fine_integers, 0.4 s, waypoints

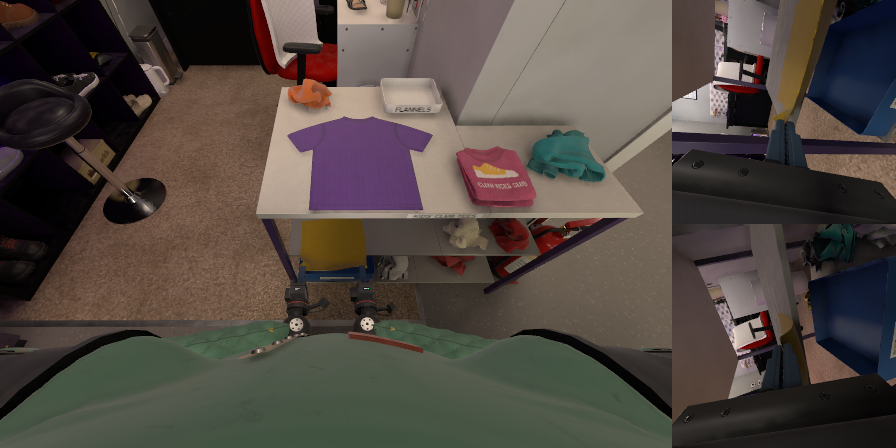R 441 -91 480, 97 1 -24, -24 0 -97, 2. L 439 116 480, 97 0 -24, -24 0 -97, 2. Base. Head 0 58. Camera 123 0 1291, 53 0 -85, 0 -100 0
44053,-9138,47966,-13873,13762,-10854,195,43869,11628,47998,-13849,13809,-10848,195,0,0,0,-22,10103

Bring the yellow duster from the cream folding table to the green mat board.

42388,-8959,51271,-14677,14670,-10222,507,42361,11521,51285,-14583,14682,-10258,499,0,1,0,-23,10101
